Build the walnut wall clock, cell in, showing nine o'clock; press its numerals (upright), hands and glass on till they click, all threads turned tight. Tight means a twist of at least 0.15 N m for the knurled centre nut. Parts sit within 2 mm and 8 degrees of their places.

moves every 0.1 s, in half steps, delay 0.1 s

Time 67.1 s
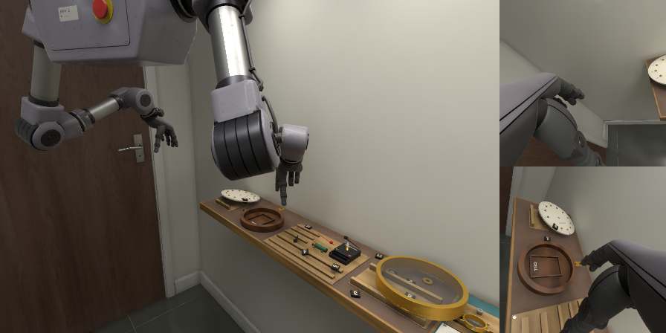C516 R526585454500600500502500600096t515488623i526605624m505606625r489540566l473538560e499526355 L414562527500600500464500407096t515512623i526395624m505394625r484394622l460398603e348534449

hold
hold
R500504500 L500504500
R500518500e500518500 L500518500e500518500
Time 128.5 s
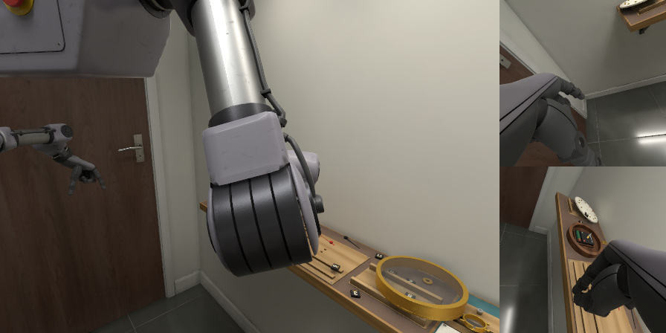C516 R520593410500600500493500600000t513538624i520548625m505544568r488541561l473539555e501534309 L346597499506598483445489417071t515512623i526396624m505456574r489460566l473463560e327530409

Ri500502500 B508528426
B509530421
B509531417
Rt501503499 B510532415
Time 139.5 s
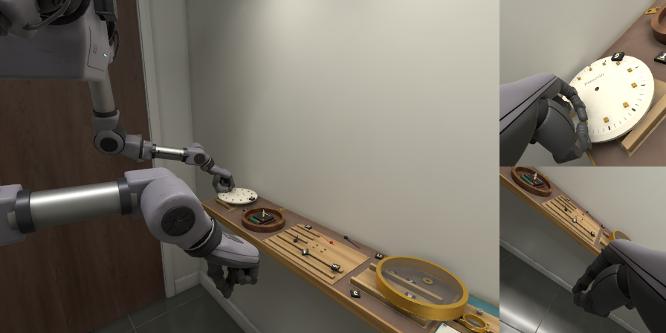C516 R491593357500600500578500562000t513538623i520547625m505544568r488541561l473539555e397534315 L471616532504600501410504456000t515462608i521447609m505455563r488457555l472460551e379547481

Ri500502500 L487502473500474500500
Ri500502500 L489502472500474500500
Ri500502500 L491500473500476500500
Ri500502500 L492500475500478500500
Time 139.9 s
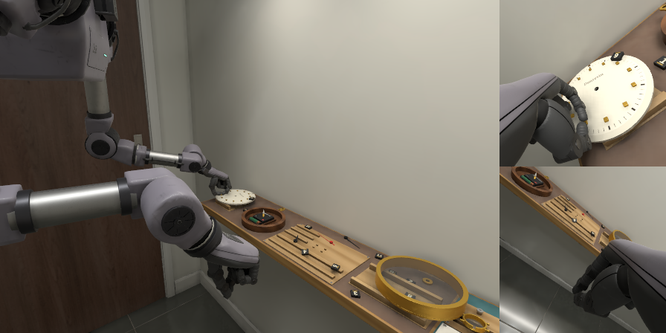C516 R491593357500600500578500562000t513538623i520547625m505544568r488541561l473539555e397534315 L468616527504600502419504442000t515462608i521447609m505455563r488457555l472460551e378548474

Ri500502500 L493500479500480500500
Ri500502500 L494502483500482500500
Ri500502500 L497504484499484498500
Ri500502500 L498504486499488498500
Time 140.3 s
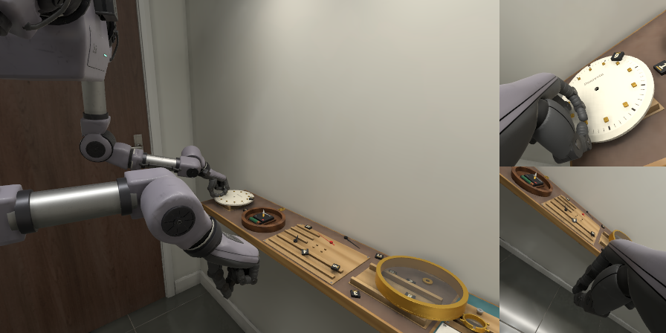C516 R491593357500600500578500562000t513538623i520547625m505544568r488541561l473539555e397534315 L467616522504600502430504429000t515462608i521447609m505455563r488457555l472460551e378549466

Ri500502500 L498502488499492498500
Ri500502500 L498502492499494498500
Ri500502500
Ri500502500 L497502499500498500500
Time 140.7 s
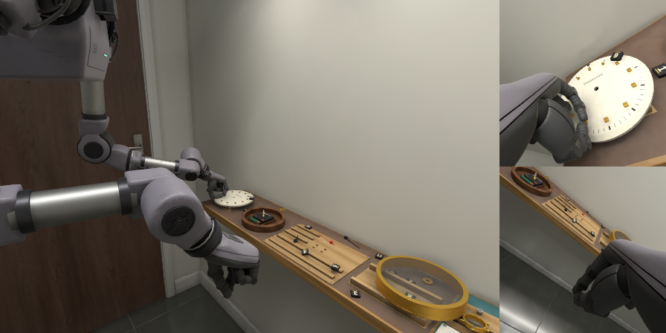C516 R491593357500600500578500562000t513538623i520547625m505544568r488541561l473539555e397534315 L467616520506600502434505425000t515462608i521447609m505455563r488457555l472460551e378549464

Ri500502500
Ri500502500
Ri500502500 L500502500
Rt500501499i500505501
Rt500490502i502515504m500500501
Rt498474503i503537504m500500503r500500502l500500501
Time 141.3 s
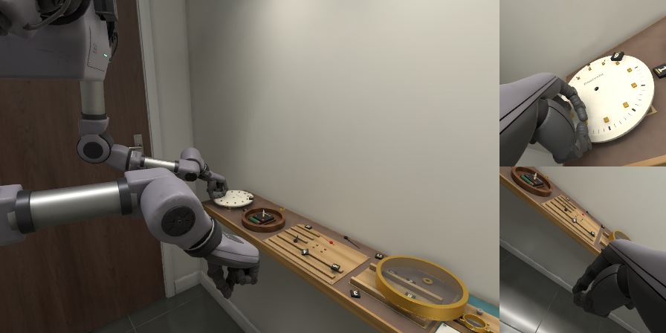C516 R491593357500600500578500562000t513538623i521548625m505544568r488541561l473539555e397534315 L466616520505600502434505425000t515462608i521447609m505455563r488457555l472460551e378549464

Rt501456500i505553499m500500505r500499504l500499502
Rt502461498i504540497m500500505r500499505l500499504
Rm500500503
Rt501488497i501512496
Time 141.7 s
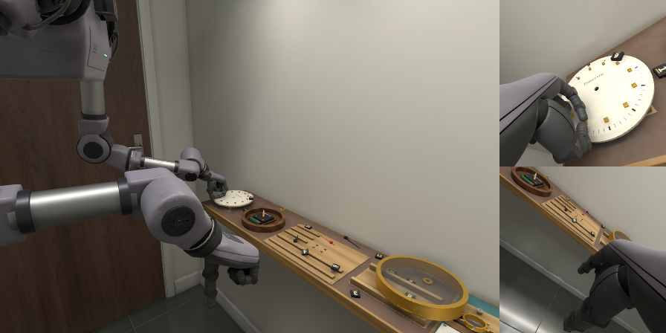C516 R491593357500600500578500562062t514494625i525598627m505544574r489540565l473538558e397534315 L466616520505600502434505425000t515462608i521447609m505455563r488457555l472460551e378549464

Rl500500501
hold
Ri500503499
hold
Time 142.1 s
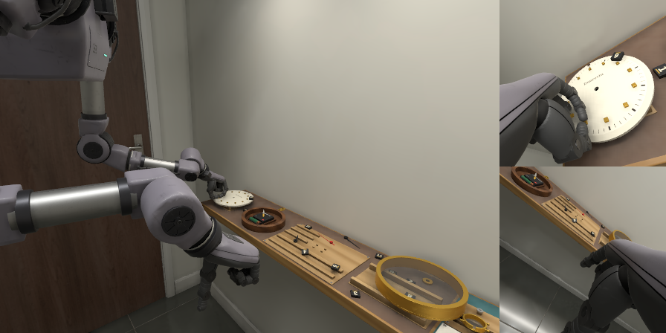C516 R491593357500600500578500562071t514487622i526602625m505544574r489540566l473538560e397534315 L466616520505600502434505425000t515462608i521447609m505455563r488457555l472460551e378549464

hold
Rt501508502i500499500 Lt501495498i499505497l500499500
Rt501512502i500495500 Lt501498499i500502499l500499500
Rt500514501i499492500 Lt500501500i500499500l500501500
Rt500512498i499493499 Ll500501500
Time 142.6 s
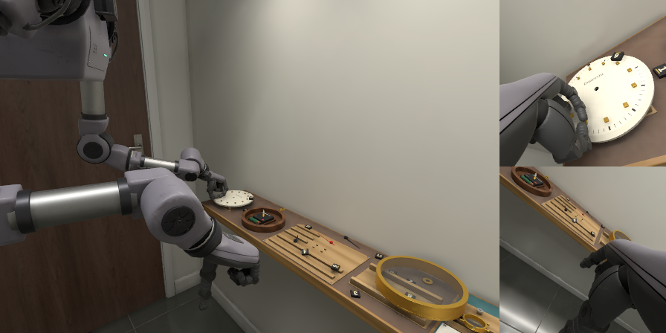C516 R491593357500600500578500562063t515493624i525598627m505544574r489540566l473538560e397534315 L466616520505600502434505425000t515462608i521447609m505455563r488457555l472460551e378549464

Rt500511492 Lt500502500i500498500
Rt501511489i500495497
Rt500510487i499493493 Lt500505501i500497500
Rt500510491i499490489 Lt500507501i501494500m500501503r500501503l500501502
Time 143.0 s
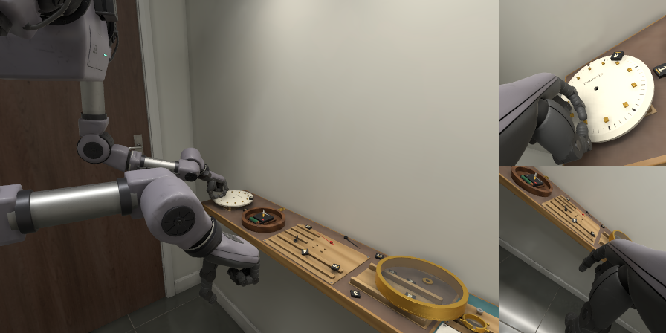C516 R491593357500600500578500562040t516511615i524589624m505544574r489540566l473538560e397534315 L466617520505600502434505425000t515463607i522445609m505455563r488457555l472461551e378549464

Rt500510495i500490486 Lt500508501m500501507r500501505l500501504
Rt500510499i499491491 Lt500507501m500502507r500501506l500501506
Rt500510500i499491496 Lt500506501m500500506r500501506l500501505
Rt500510500i499490499 Lm500500505r500501505l500501504
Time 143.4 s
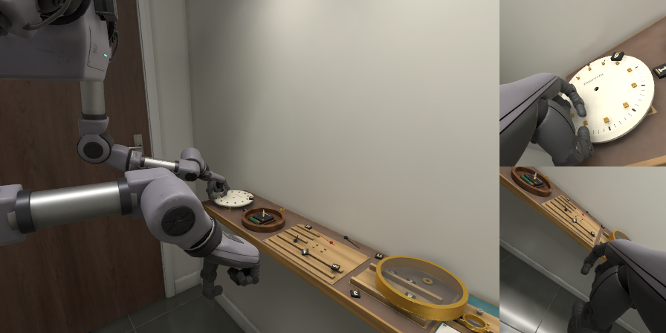C516 R491593357500600500578500562023t516522609i524576610m505544574r489540566l473538560e397534315 L467616520505600502434505425007t516470607i522439609m505457569r488458560l473462555e378549464

Ri499489500 Lr500501504
Rt500499500i500497500 Lt500502502
Rt500495499i500498499m500500499r500500499l500500499 Lt500501502l500500501
Rt500492500i500498500m500499500r500500501l500499500 Lt500500502
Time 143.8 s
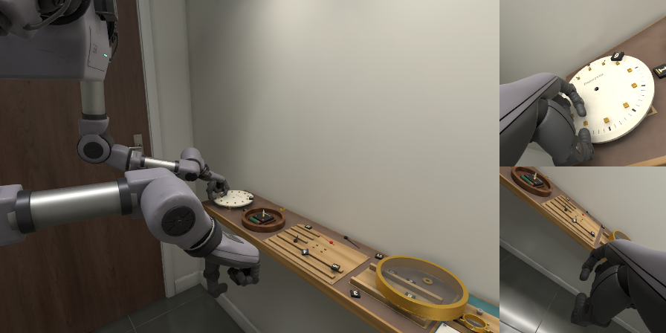C516 R491593357500600500578500562010t516530609i523566610m505544574r489540566l473538560e397534315 L467616520505600502434505425009t516472608i522439609m505457574r489460566l473463559e378549464

Rt500498500i500495500m500500501l500500501
Rt500503500m500500501r500500501l500500501
Rt500505500 Lt499499501
Rt500505500
